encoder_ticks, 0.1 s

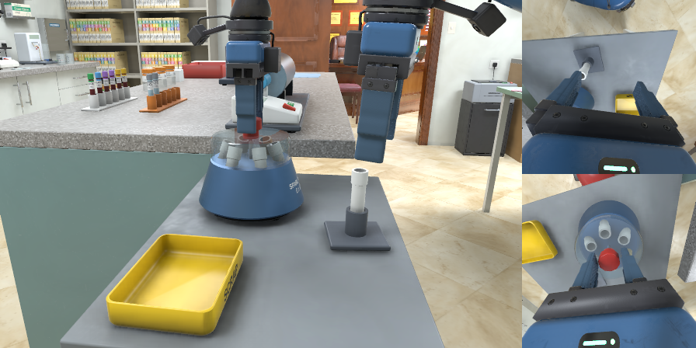R joints -26 42 50 0 -91 -166, 609 44 144, 0 0 -100, 20 -98 0, 43. L joints -10 -5 121 0 -113 10, 399 160 162, 6 -1 -100, 0 100 -1, 94. Torso joints 817. Base. Camera 345 634 271, 37 -88 -31, -92 -38 0
1751,2526,2612,2047,1008,164,43,1937,1996,3425,2050,765,2159,94,817,0,0,2048

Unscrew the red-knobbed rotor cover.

1750,2523,2614,2046,1009,429,42,1937,1996,3426,2050,764,2159,94,817,0,0,2048
